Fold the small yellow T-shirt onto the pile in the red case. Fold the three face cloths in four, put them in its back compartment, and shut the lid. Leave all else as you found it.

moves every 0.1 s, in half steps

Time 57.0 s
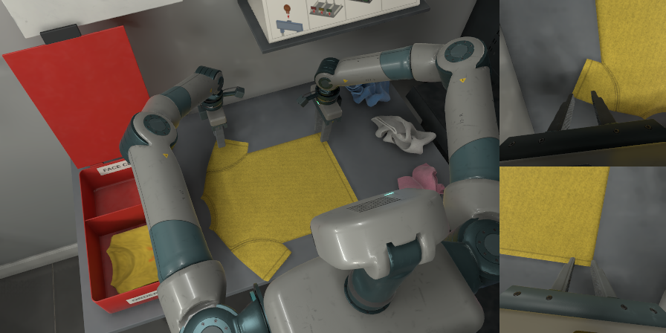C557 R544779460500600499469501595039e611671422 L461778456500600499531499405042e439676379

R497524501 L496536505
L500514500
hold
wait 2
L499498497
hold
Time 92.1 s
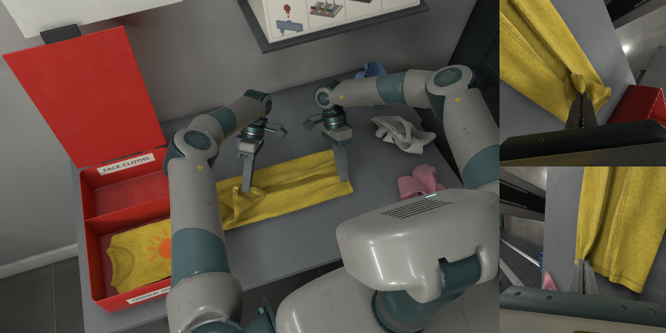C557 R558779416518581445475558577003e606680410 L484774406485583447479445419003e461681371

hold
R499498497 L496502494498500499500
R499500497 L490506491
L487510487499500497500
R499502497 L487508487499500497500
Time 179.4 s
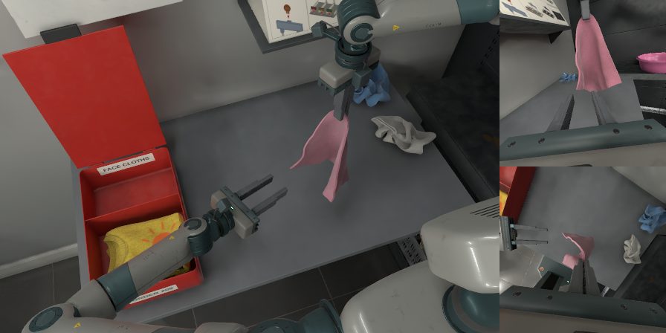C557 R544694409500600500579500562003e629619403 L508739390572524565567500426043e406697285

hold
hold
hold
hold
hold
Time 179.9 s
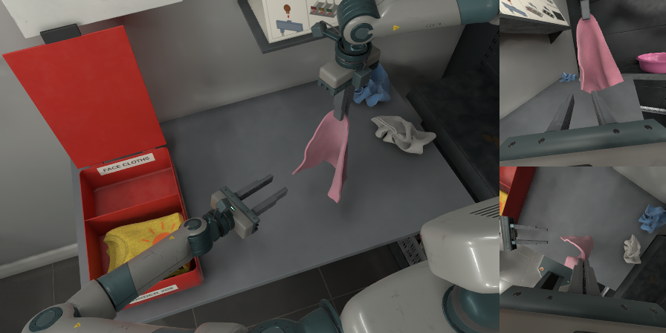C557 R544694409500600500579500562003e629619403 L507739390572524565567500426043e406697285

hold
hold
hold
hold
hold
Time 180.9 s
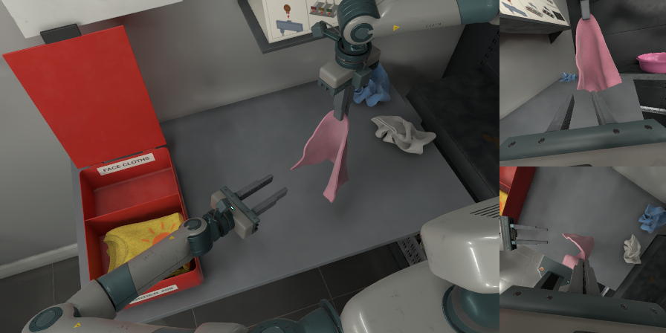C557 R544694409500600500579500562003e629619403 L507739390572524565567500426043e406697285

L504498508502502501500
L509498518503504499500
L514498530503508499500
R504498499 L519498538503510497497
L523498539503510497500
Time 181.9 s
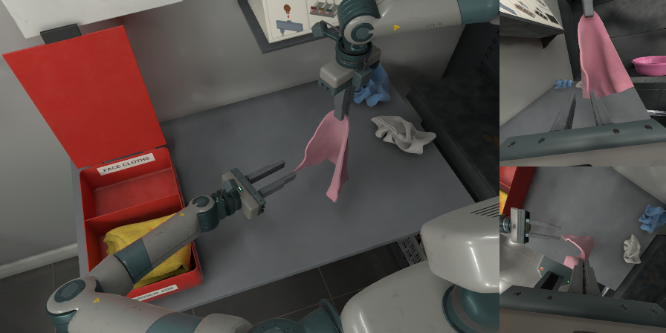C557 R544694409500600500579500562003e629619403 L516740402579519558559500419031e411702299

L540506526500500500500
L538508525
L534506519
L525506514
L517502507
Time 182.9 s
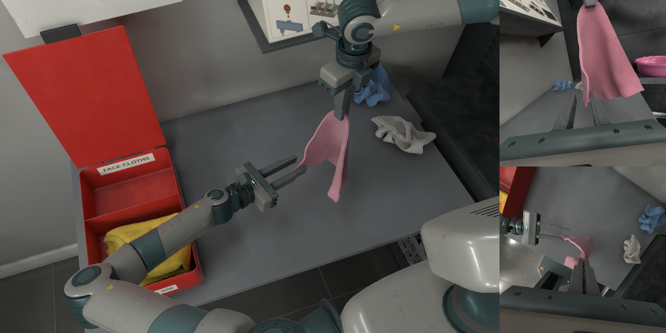C557 R544694409500600500579500562003e629619403 L523742408579519558559500419031e416705307

L503498499500500500469
hold
hold
hold
hold
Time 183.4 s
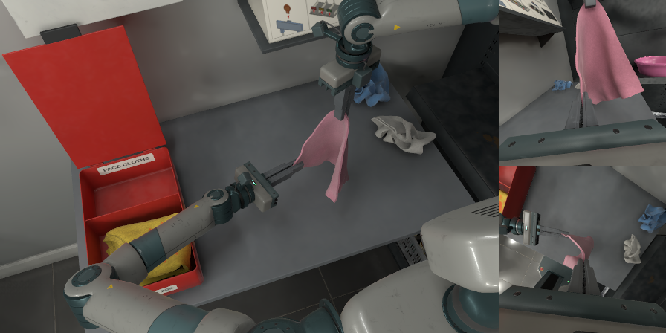C557 R544694409500600500579500562003e629619403 L523742408579519558559500419003e416705307

hold
hold
hold
hold
hold
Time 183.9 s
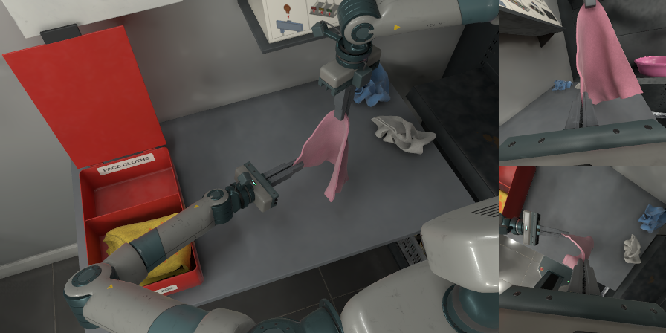C557 R544694409500600500579500562003e629619403 L523742408579519558559500419003e416705307

hold
hold
hold
hold
hold
hold
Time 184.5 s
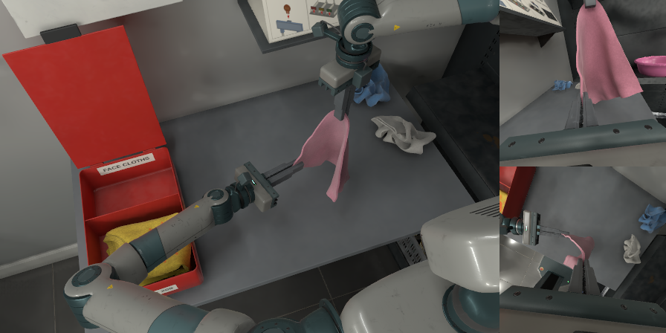C557 R544694409500600500579500562003e629619403 L523742408579519558559500419003e416705307

hold
R504500495501494503500 L496496492499502504500
R507502492502488507500 L492494487497504510500
R512506489503478511500 L485488481493506517500
R516510488504474514500 L481486475489508520500
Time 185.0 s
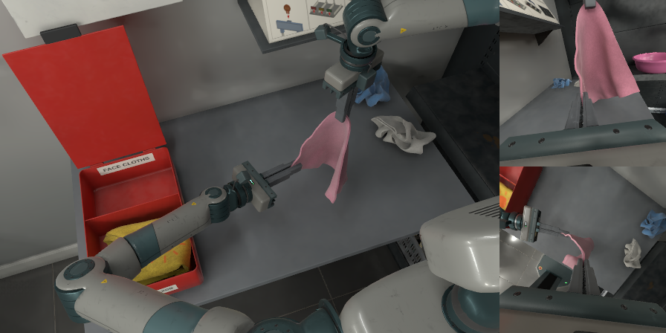C557 R545694408497600501575501567003e632620403 L522741406579523556558501418003e414699308

R518514489504468514500 L478482472488508524500
R517514487503468516500 L476482469488508524500
R517516487503466516500e548526501 L476480469488510524500
R515518486503466516500 L476480469488510524500
R514518488503466516500 L478478472488510524500
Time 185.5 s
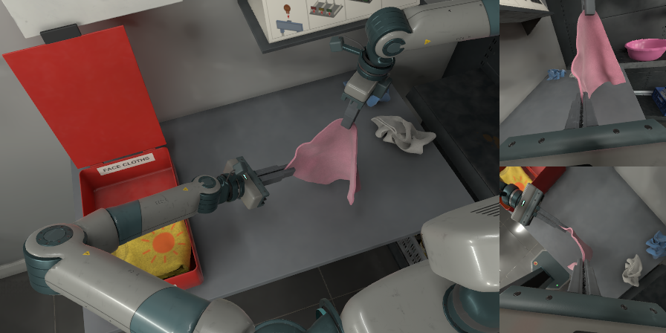C557 R549699405485599502554507584003e643625403 L516737399577542548552503415003e409673314

R517520487503466516500 L478478470488508525500
R516522488505466516500 L478476470488508525500
R515522486505466516500 L478474470486510525500
R513524485506466514500 L478472470486510523500
R511524485504466514500 L480472470486510523500
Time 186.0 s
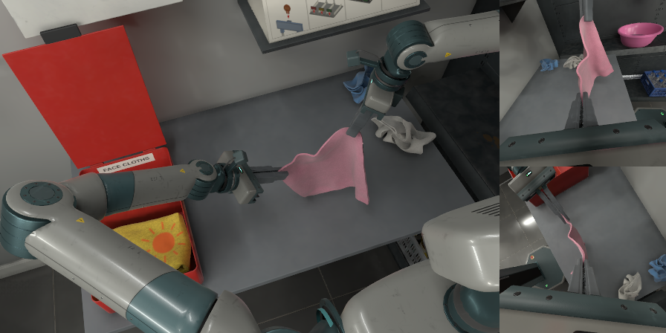C557 R551704403474596500531508595003e653633403 L511732393571558539546503411003e412645319

R511524487504466514500 L482472471488510524500
R509524486503468516500 L485472470488510524500
R508524488504470514500 L486472472488508524500e542406514
R508522488504472514500 L489474475489508522500e530428504
R506522487505472512500 L488476477489508520500e523448499
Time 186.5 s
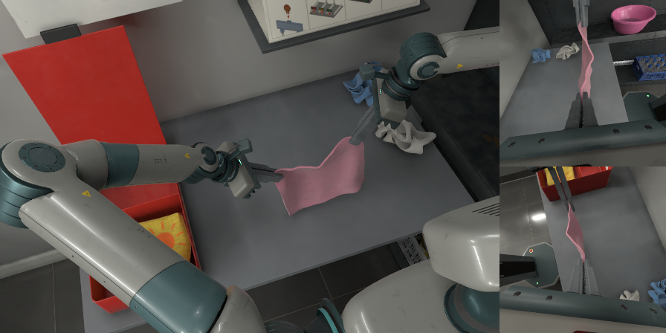C557 R553709401464593496507507599003e661642402 L507726388562572530541503409003e420622322

R504522487504472514500 L487476475489508520500e521454499
R502524486504470514500 L488474473489508522500e524452497
R503524484503468516500 L488472473488508524500e527450500
R502524482503466516500 L490474474488508524500e531450502
R502522482505466516500 L491472476488508524500e528454503
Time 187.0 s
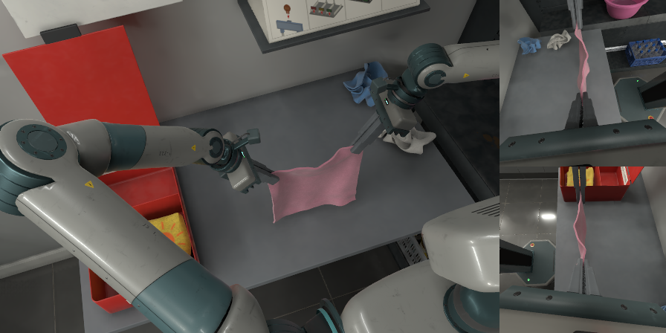C557 R554714398456589489484504599003e667649400 L505721383551583521535502406003e426611320

R499522483504468514500 L493476477489508522500e526464504
R499518485505474512500 L494478479492508518500e518474502
R497512489502482507500 L495486484494506513500e511488504
hold
hold
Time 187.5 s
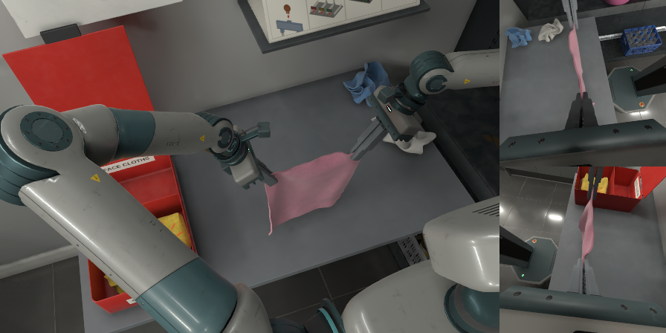C557 R553718396453587484469501595003e670655399 L504718380543589514531500405003e430604320

hold
hold
R501498498
hold
hold
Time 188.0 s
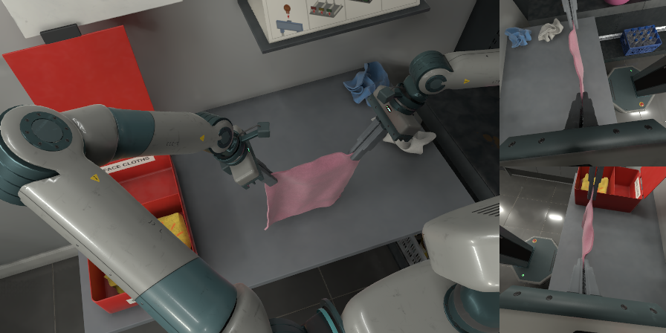C557 R553718396453587484469501595003e670655399 L504718380543589514531500405003e430604321

R499498497
hold
hold
hold
hold
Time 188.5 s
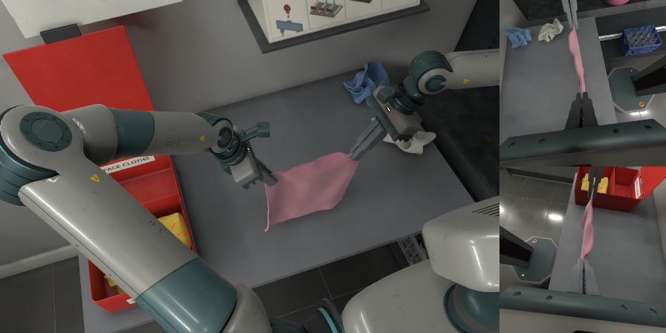C557 R553718396453587484469501595003e670655399 L503718380543589514531500405003e430604320

hold
hold
hold
hold
hold
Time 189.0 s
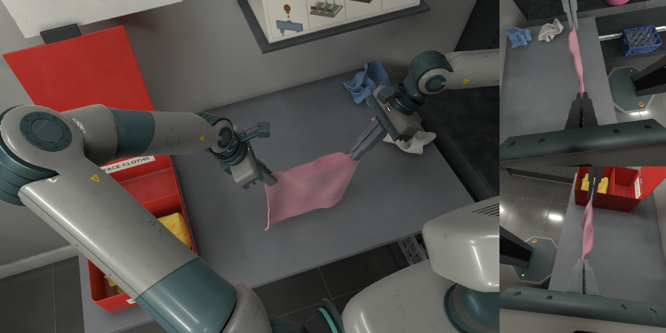C557 R553718396453587484469501595003e670655399 L503718380543589514531500405003e430604320

hold
hold
hold
hold
hold
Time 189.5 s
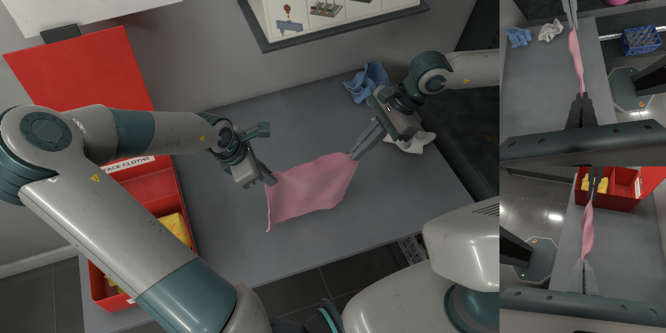C557 R553718396453587484469501595003e670655399 L503718380543589514531500405003e430604320

hold
hold
hold
hold
hold
hold
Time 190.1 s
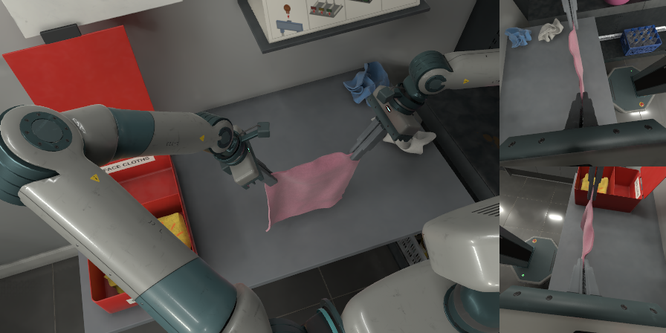C557 R553718396453587484469501595003e670655399 L503718380543589514531500405003e430604320

hold
hold
hold
hold
R499508504 L499506504
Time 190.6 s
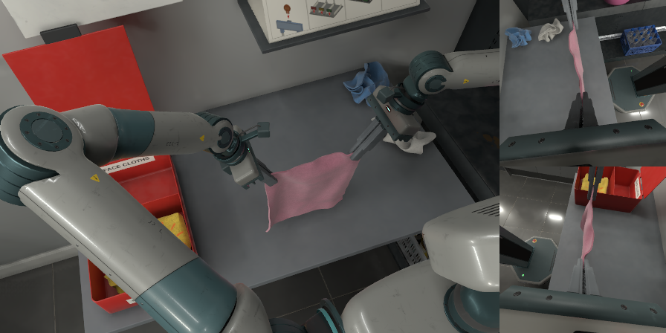C557 R553718396453587484469501595003e670655399 L503718380543589514531500405003e430604320

R496518511501498503500 L496516511e489532515
R493532523501498504500 L491530520e481552521
R492540531498500506500 L488540530e474566523
R491542535 L485544533e473574525
R490540539497500503500 L486540537498500499500e475578526
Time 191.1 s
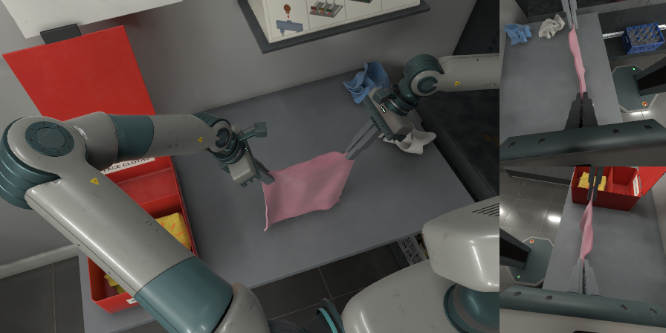C557 R552725402451585483469501595003e669659400 L501725385543589514531500405003e426614324

R487538540497500501500 L485538539e476582524
R486536542 L485536541496500499500e478584522
R486534544496500499500 L484534543496500499500e482584524
R483532545496500499500 L485532546495500496500e486582523
R483532545494500498500 L485532546e492580525
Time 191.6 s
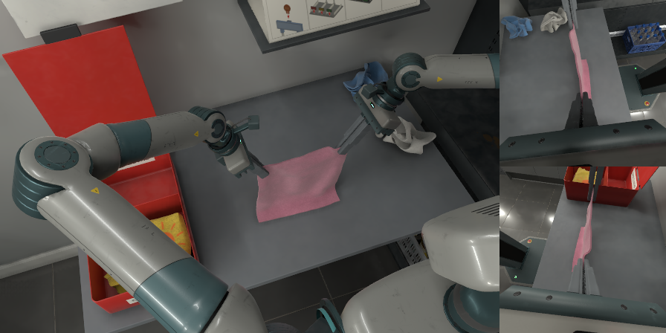C557 R549732410451585480469504595003e664664402 L498732394544589511531496405003e422630329

R483532545496500499500 L485534546496500499500e500570527
R485532546496500499500 L486532544496500499500e507556530
R486534544496500499500 L486534544496500499500
R486536544 L488534544496500499500
R486538542498500499500 L486536544
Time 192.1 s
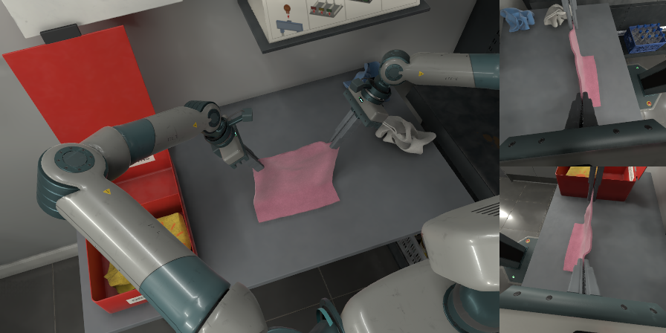C557 R545741421451584477468508595003e657669405 L495741405545589507531492405003e423642334

R485538541498500499500 L486538542498500499500
R486538542 L487538540498500499500
R487538540499500497500 L487540540
R487538540499500497500 L487540540498500499500
R485540539e451524509 L486540542498500499500
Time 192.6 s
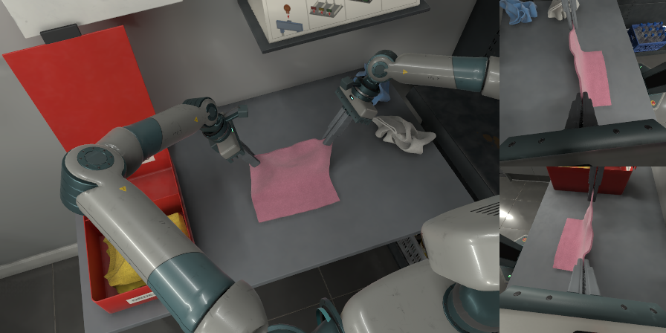C557 R542749431452584475468510594003e649675407 L492749415546589506530490405003e427652341

R486540542498500499500e451526507 L486540542
R486540542e449522509 L487540540
R487540540e449526507 L487540540
R487540540e448530504 L487538540
R488538538 L485538539
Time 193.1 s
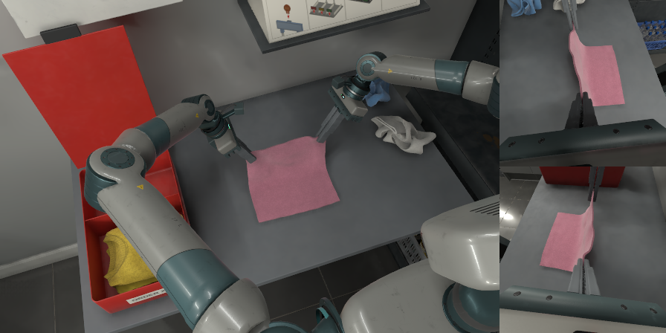C557 R539759440452584474468511594003e639680408 L489758424546589505530490405003e432661346

R489532534 L490532532
R493524523 L492524525
R496512513 L496512513
hold
hold
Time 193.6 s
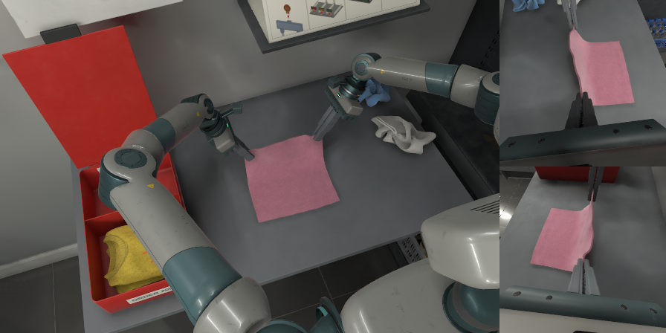C557 R538763444452584475469510594003e633683408 L487763428546589505530490405003e436666350

hold
hold
hold
L499498497498500499500
hold
hold
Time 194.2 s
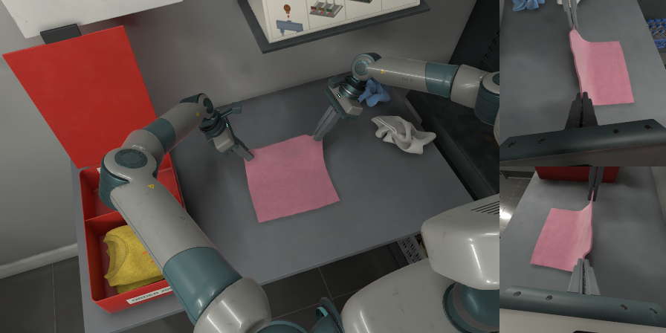C557 R538763444452584475469510594003e633683408 L487763428546589505531489405003e436666350

hold
hold
R502494488502500501500 L501494490504500501500
R505488478506500502500 L504488480508500502500
R509484465511502504500 L507482466511500504500
R512480456515502505500 L510480457515502505500
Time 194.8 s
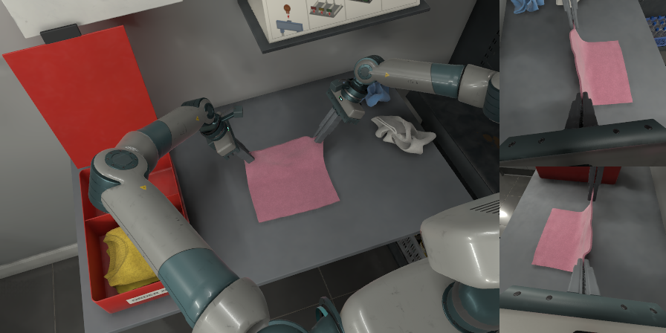C557 R538762442452585478469507595003e638682408 L488762426545589508531493405003e433664347

R513482447517500506500 L511480453517502506500
R513484447517500506500 L512486451517502506500
R513490447517500506500 L513490452517502506500
R513494447517500507500 L511494453517502506500
R513498447518500508500 L512500451517502506500e476482471
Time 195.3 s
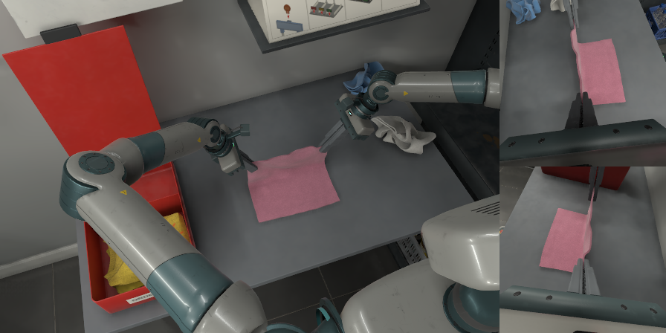C557 R541759430448585490470492595003e651678405 L490759415541589520530508405003e426655340

R513504445519500506500e542490488 L512502451517502506500e472494468
R511508445519500506500 L512508449520502504500e471506465
R511510445517500506500 L512510451520502504500e471514465
R513514447517502506500 L512516451520502504500e470528463
R512516449519502506500 L513518454519502506500e467548460
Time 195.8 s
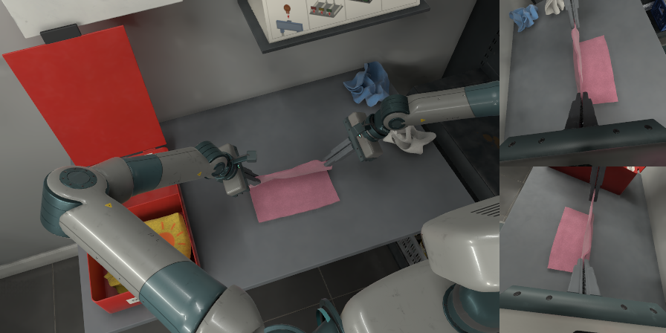C557 R543761420444583501471479593003e660678402 L492761406538587531528521406003e419655332

R512522451521500507500e516516488 L512522456521502507500e467568454
R510524455523500507500e529544476 L511522459523502505500
R510530455523500507500e528560471 L508530461523500505500
R510534457523502507500 L510532463523500505500
R508536463520502509500 L510536468522500505500
